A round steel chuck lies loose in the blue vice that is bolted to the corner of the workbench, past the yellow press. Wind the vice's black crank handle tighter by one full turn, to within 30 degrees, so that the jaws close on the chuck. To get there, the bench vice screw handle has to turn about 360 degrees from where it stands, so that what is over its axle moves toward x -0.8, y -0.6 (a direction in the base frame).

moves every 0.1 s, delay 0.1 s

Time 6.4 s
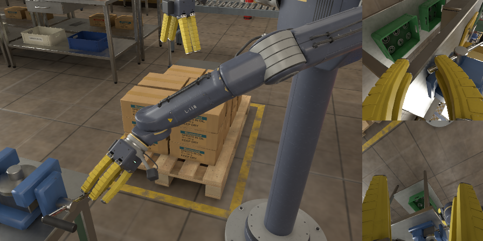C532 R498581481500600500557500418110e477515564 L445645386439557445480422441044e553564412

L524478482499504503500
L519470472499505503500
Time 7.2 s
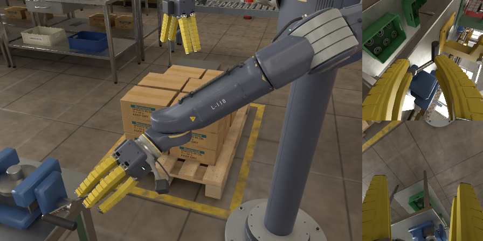C532 R498581481500600500557500418110e477515564 L451623360428548450482417447044e566548391

L496494488
L499498496500501501500
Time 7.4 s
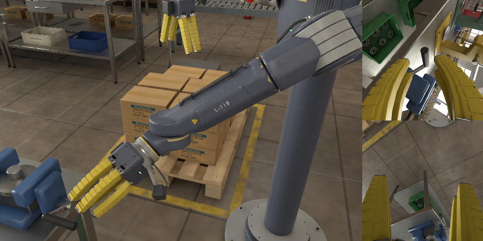C532 R498581481500600500557500418110e477515564 L450621355426546451482417448044e567549390

hold
hold
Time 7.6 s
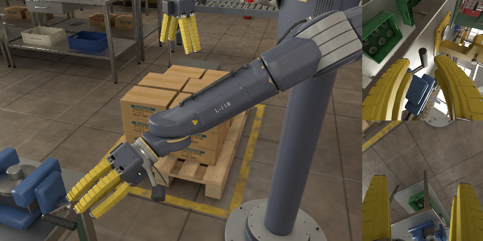C532 R498581481500600500557500418110e477515564 L450620355426546451482417448044e568549389

L492504496
L485508491500500500490
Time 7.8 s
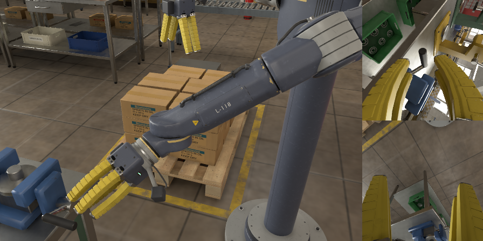C532 R498581481500600500557500418110e477515564 L450621355426546451482417448044e568549389

L480512488499501500500
L479512487
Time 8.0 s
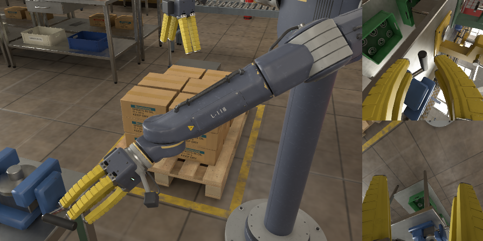C532 R498581481500600500557500418110e477515564 L446623352426546452482417448044e565553392

L482510490
L487505493500500501500
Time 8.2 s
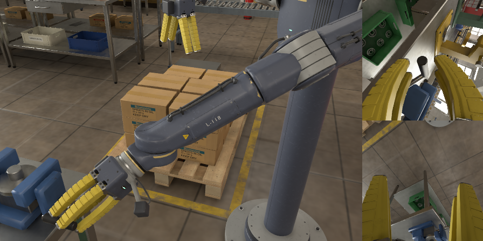C532 R498581481500600500557500418110e477515564 L441626349425546452481417448043e561560397

hold
L498500499
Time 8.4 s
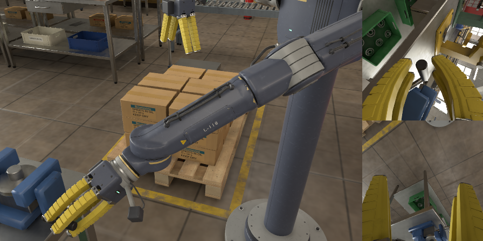C532 R498581481500600500557500418110e477515564 L439627348425546452482417448035e559565402

L499500500
L499501500500500501465
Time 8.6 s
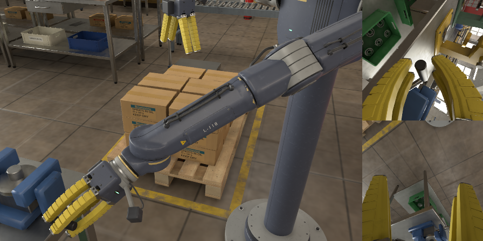C532 R498581481500600500557500418110e477515564 L439626348425546452482416448035e558566403

L500500500
hold
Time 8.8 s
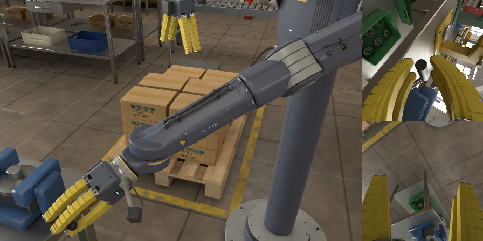C532 R498581481500600500557500418110e477515564 L439627348425545452483416448023e558567403

L500500500
hold
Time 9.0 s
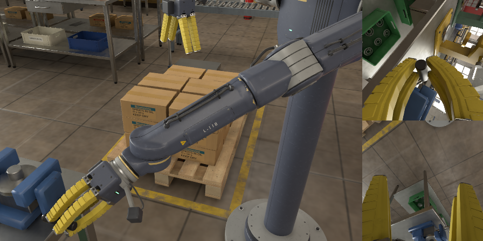C532 R498581481500600500557500418110e477515564 L439626348425545452483416448014e559566403

hold
L499499500
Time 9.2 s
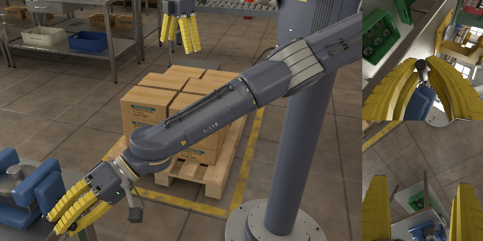C532 R498581481500600500557500418110e477515564 L439627348425545452483416448012e559567403

L500493504501500499500
L502485510502500499500
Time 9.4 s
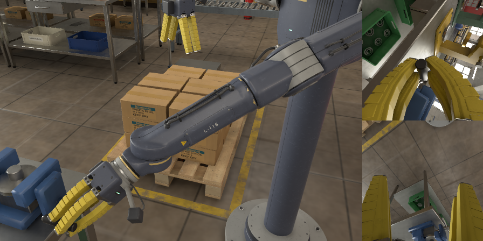C532 R498581481500600500557500418110e477515564 L439627348425545452483417448011e559566402

L505477520504500499500
L508475530506500498500
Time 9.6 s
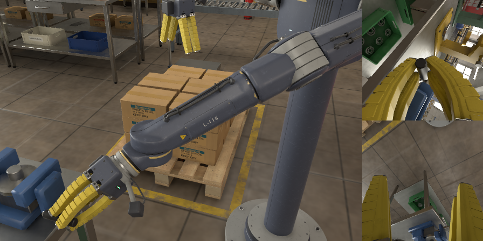C532 R497581481500600500557500418110e477515564 L440623350425547453482417447011e560561400

L511483536506500498500
L512493540507499499500
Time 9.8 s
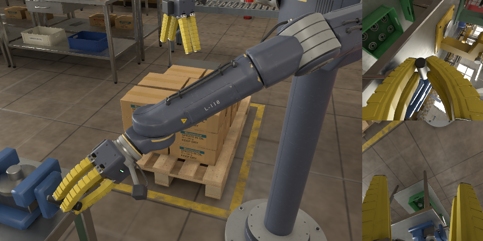C532 R498581481500600500557500418110e477515564 L442618357426550455480420444012e561551397

L513503543508499498500
L512514541507499497500
